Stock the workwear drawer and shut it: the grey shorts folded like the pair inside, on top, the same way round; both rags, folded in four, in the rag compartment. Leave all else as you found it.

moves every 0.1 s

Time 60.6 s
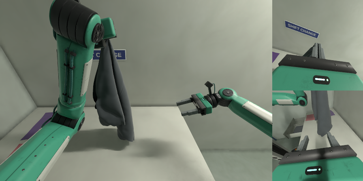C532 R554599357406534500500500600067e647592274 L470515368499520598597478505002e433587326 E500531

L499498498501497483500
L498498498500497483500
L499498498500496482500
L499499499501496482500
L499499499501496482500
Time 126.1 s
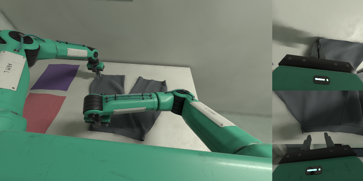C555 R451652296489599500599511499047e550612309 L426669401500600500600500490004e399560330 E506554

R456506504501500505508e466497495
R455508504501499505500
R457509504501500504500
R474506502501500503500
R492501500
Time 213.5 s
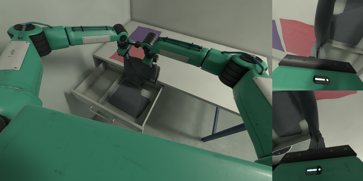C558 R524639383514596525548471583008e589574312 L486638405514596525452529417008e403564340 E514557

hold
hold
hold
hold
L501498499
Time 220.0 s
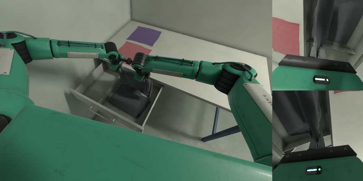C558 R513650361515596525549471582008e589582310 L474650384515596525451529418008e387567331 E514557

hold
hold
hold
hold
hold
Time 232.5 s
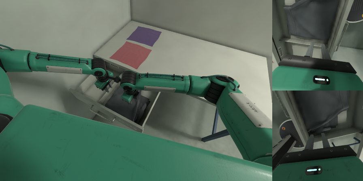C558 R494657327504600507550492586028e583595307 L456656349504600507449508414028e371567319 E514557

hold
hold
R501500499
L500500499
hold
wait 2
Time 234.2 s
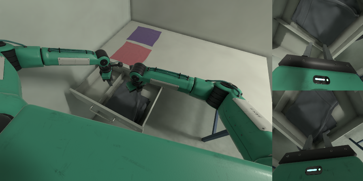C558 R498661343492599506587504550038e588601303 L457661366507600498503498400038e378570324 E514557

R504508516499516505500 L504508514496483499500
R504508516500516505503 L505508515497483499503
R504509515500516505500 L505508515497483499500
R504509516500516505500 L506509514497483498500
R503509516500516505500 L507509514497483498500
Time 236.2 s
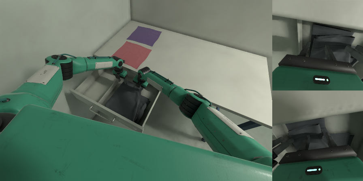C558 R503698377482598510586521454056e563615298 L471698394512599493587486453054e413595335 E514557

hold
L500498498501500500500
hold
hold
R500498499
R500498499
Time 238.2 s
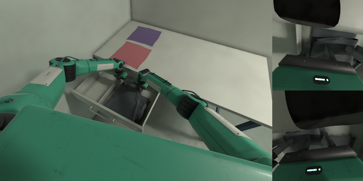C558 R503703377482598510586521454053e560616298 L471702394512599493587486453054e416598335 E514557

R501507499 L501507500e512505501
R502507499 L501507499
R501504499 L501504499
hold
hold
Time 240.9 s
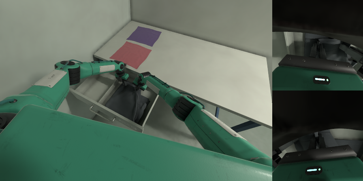C558 R499706380471594516583533455010e556618296 L476705393520597489586477454008e419602334 E514557

hold
L501500498
hold
hold
hold
R500496499503500501500e509501500 L500496498500500498500
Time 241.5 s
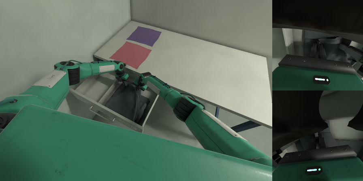C558 R499706380469594517583535456010e557618296 L476705393522597489585476454008e419602334 E514557

R500490497505500502500e521504497 L500490497500500495500
R501486495506500502500e525505495 L499486496501500494500
R500483494505500502500e522504495 L498483495502500494500
R500482493505500502500 L497482495501500494500
R499481493506500502500 L497481495501501493500
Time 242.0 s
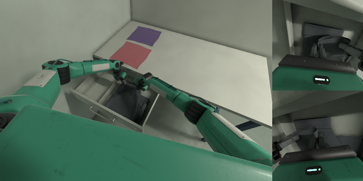C558 R498699378466590526581542460009e571621293 L475698391532594491582468453008e409599332 E514557

R499479494509499500500 L498481494505501492500
R498477494512499497500 L498479493508502490500e470492490
R497475492514499496500 L497476491509502488500
R496474490514499497500 L495473490509502488500
R495473489514498497500 L495472489510502489500
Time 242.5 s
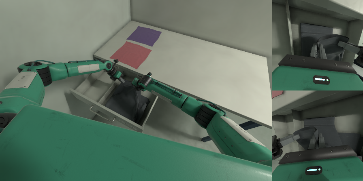C558 R497686374470583546584546472009e582623289 L473686387549587503573461445008e391595325 E514557

R495471489514498497500e512502495 L495471489510502489500
R495470489514499497500e511501495 L495470488509502488500
R494469489514499496500e508502495 L495468488509502488500
R494469489514499496500e506503495 L496468488509502488500
R495467490514499497500 L496467489509502488500
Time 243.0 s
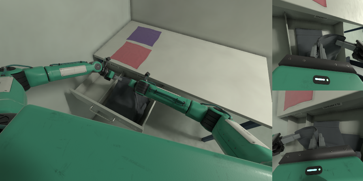C558 R493670368473571566588546486009e588624286 L470669381567573516562457435008e374591314 E514557

R496466490513498497500 L496465490509503490500
R496465489512498496500 L496464490509503491500
R495463489511498496500e504496503 L496463489509503491500
R495461489511498497500e504493505 L496461489508504491500
R496460490511497497500e504493505 L496460490508504491500
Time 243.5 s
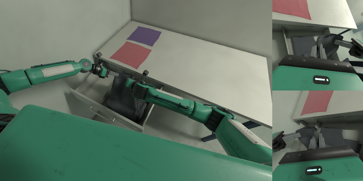C558 R491650363474557578591542500009e591624286 L467650376579557522551459424008e363587303 E514557

R497460492512497497500e503494505 L497460491509503491500
R497461494512498497500e502493506 L498461493509503491500
R498463496511498497500e501491507 L500462495508503492500
R500465498507499497500e501489509 L501465498505502495500
R502467501504500499500e501488510 L503468501503501497500
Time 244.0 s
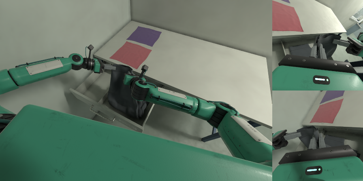C558 R490631361474544586593536510009e593619289 L466630374586544525543464417008e357582295 E514557

R503468504502500500500 L504469504
R504470506501500499500 L505469506502501499500
R506469508502500499500 L506470509502500499500
R507470510e504483511 L507471511502500499500
R509471514502500499500e505481512 L509471513
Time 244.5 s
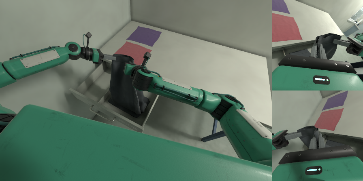C558 R492615366474541587593535511008e594612294 L469614379587542526541466416008e357579297 E514557

R509474514e505483510 L509474514501500499500e507496514
R506484509 L507483509e505497510
R503493502 Le502499504
hold
hold
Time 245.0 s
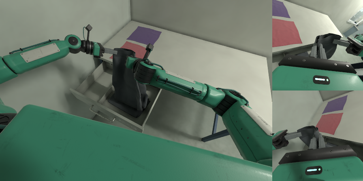C558 R494609370475541588593534511008e596607297 L471609383588541526541466416008e359577301 E514557

hold
hold
hold
R501500499 L501499498
L501499498
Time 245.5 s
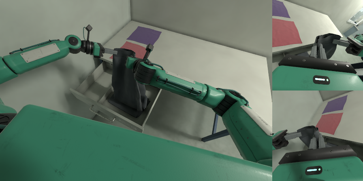C558 R494610370475541588593534511008e596607297 L471609383588541526541466416008e359577301 E514557

hold
hold
hold
hold
hold
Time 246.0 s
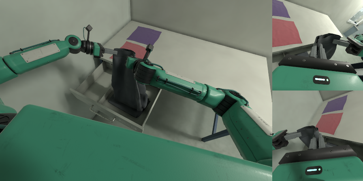C558 R494610370475541588593534511008e596607297 L471609383588541526541466416008e359577301 E514557

hold
hold
hold
hold
hold
hold
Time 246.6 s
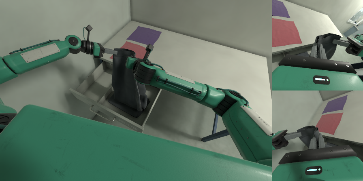C558 R494610370475541588593534511008e596607297 L471609383588541526541466416008e359577301 E514557

hold
hold
hold
hold
hold
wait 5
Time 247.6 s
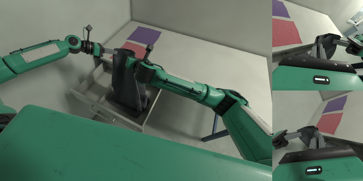C558 R494610370475541588593534511008e596607297 L471609383588541526541466416008e359577301 E514557

R499484499 L499485499
R498470499 L498472500
R497466499501500500500e496483512 L497467500
R498471499e497484511 L497471500
R498476500 L498476501
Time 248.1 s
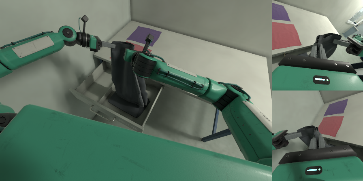C558 R493598370475540588593534511008e594601301 L469597383588541526541466416008e358573301 E514557

R499482500 L499482501
R500488501 L500489501501500500500
R501493502 L501493502
R503494505 L503495504
R505495507 L505495507
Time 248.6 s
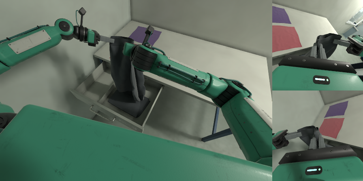C558 R493592372475540588594534511008e593598303 L469591385588540527541466415008e358572302 E514557

R506496510 L506496510
R507496512 L507496512
R508496513e505493501 L508497513
R509497514e506493501 L508497515
R510498515e505495500 L510497516
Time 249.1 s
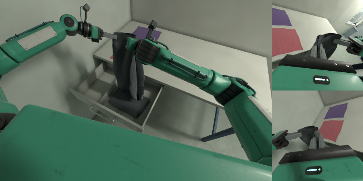C558 R496591380475540588594534511008e595596304 L473590393588540526541466415008e363574308 E514557

R510498515e504497500 L510498516
R507497510e503497500 L507498509
hold
L500498498
hold
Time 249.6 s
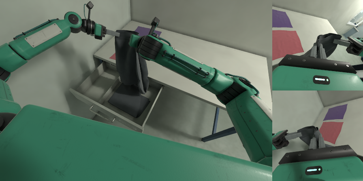C558 R499591384475540588594534511008e596595303 L475590397588540527541466415008e366576311 E514557

hold
hold
hold
hold
hold
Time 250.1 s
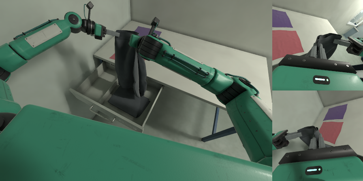C558 R499591384475540588594534511008e596595303 L475591397588540527541466415008e366576312 E514557

hold
hold
hold
hold
hold
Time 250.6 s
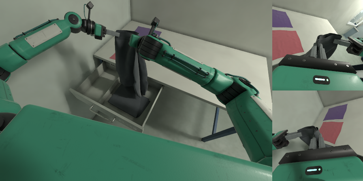C558 R499591384475540588594534511008e596595303 L475591397588540527541466415008e366576312 E514557

hold
hold
hold
hold
hold
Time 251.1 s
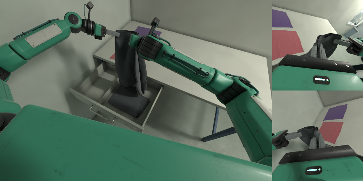C558 R499591384475540588594534511008e596595303 L475591397588540527541466415008e366576312 E514557

hold
hold
hold
hold
hold
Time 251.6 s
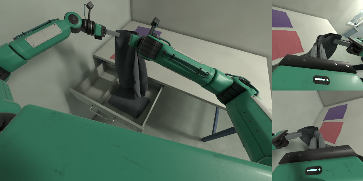C558 R499591384475540588594534511008e596595303 L475591397588540527541466415008e366576312 E514557

hold
hold
hold
hold
hold
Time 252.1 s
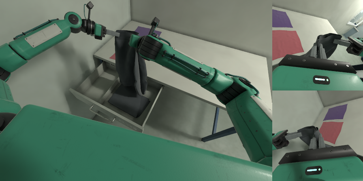C558 R499591384475540588594534511008e596595303 L475591397588540527541466415008e366576312 E514557

hold
hold
hold
hold
hold
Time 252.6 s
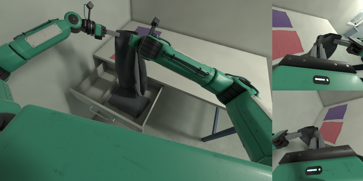C558 R499591384475540588594534511008e596595303 L475591397588540527541466415008e366576312 E514557

hold
hold
hold
hold
hold
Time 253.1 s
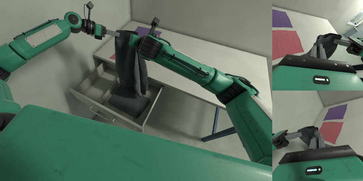C558 R499591384475540588594534511008e596595303 L475591397588540527541466415008e366576312 E514557

hold
hold
hold
hold
hold
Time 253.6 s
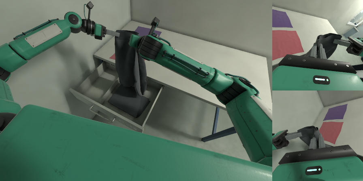C558 R499591384475540588594534511008e596595303 L475591397588540527541466415008e366576312 E514557

hold
hold
hold
hold
hold
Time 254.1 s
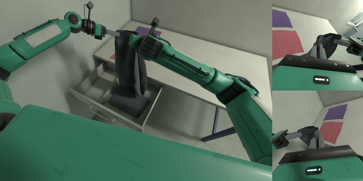C558 R499591384475540588594534511008e596595303 L475591397588540527541466415008e366576312 E514557

hold
hold
hold
hold
hold
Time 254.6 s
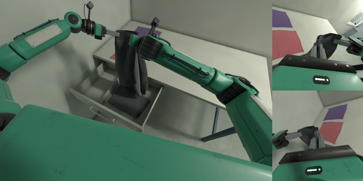C558 R499591384475540588594534511008e596595303 L475591397588540527541466415008e366576312 E514557

hold
hold
hold
hold
hold
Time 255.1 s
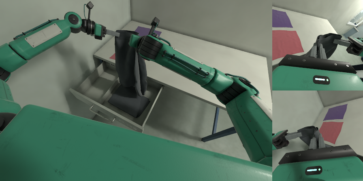C558 R499591384475540588594534511008e596595303 L475591397588540527541466415008e366576312 E514557

hold
hold
hold
hold
R501499499502495503500 L501499499500501500500
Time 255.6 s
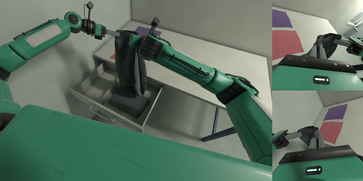C558 R499591384475540588594534511008e596595303 L475591397588540527541466415008e366576312 E514557

R502499500503490505500 L501499500500502499500
R504499500504489506500 L502499500500502498500
R503498500504489506500 L502498500500503498500
R502499499504489505500 L502499500500503498500
R503498500504489505500 L501499500499503498500
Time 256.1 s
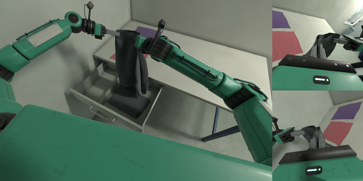C558 R499591385455532583586541531008e604597298 L475591398590538522536465414008e368578313 E514557

R503499499504489506500 L501499500499503499500
R503499499504489506500 L502498500500503499500
R503499499504489506500 L502499501500502498500
R502498499504489506500 L501499500500502498500
R503499499504489505500 L500499500500503498500
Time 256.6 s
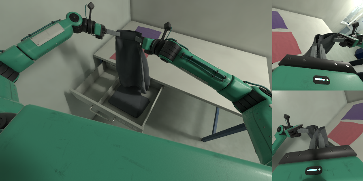C558 R500591386436521574573547550007e612596294 L476591399592535517531463412008e370580314 E514557

R503498499504489505500 L500499500500503498500
R504498499504489506500 L501499501500502498500
R504498498504489506500 L501499501500502499500
R504498498
L499498499500500500500
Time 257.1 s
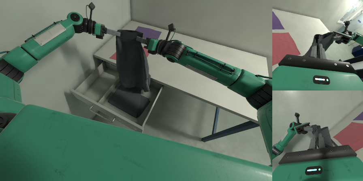C558 R501591386423510562558549565007e618587294 L476591399594533513525462411007e372582315 E514557

hold
hold
hold
hold
hold
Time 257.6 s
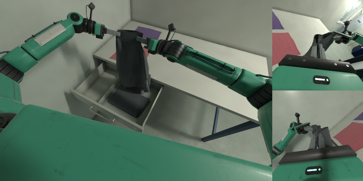C558 R501591386422510562558549565007e618586295 L476591399594533513525462411007e372582315 E514557

hold
hold
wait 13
R501508496 L498507498
R500517495 L497516496
R499519493 L496518494
